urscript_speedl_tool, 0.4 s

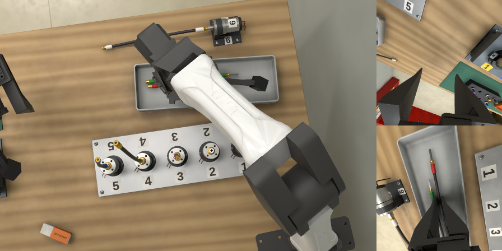R 63 801 173, 18 97 14, 6 13 -99, 14. L -319 693 83, 2 98 20, -91 10 -41, 75. Camera 1642, 0 99 10, 100 0 0

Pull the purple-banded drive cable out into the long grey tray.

speedl(in_tool([0.008, 0.008, -0.006, -0.04, 0.03, -0.01]), a=5) # right
rq_move(208) # right
speedl(in_tool([0.000, 0.000, 0.000, 0.00, 0.00, 0.00]), a=5) # left
rq_move(0) # left
